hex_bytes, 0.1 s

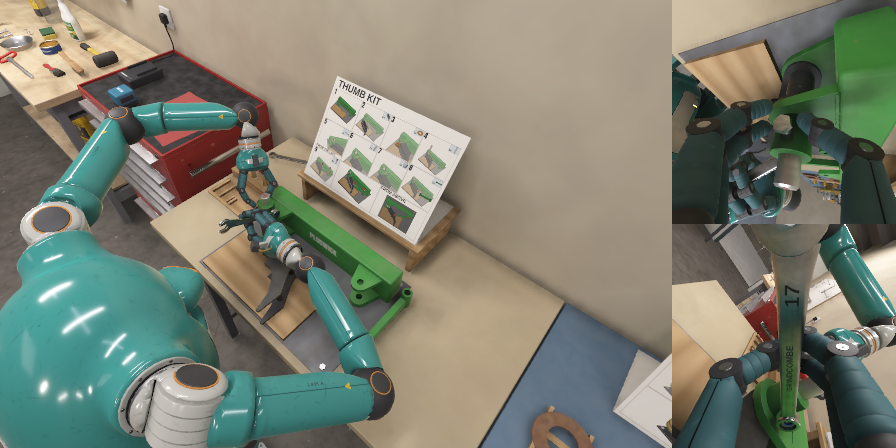R -231 732 657, -74 1 68, 31 -88 35, 0, tips 0 0 143, 12 2 145, -12 2 144. L -219 774 763, 10 86 -51, 89 15 42, 23, tips 0 21 145, 12 -19 147, -12 -20 147. Base. Camera 900, 0 75 66, 100 0 0

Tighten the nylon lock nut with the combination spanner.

800800800800800800FFE8008008008008008008008008008027F97FF800800800E4A8007E18008008227FF8008257FA800800800
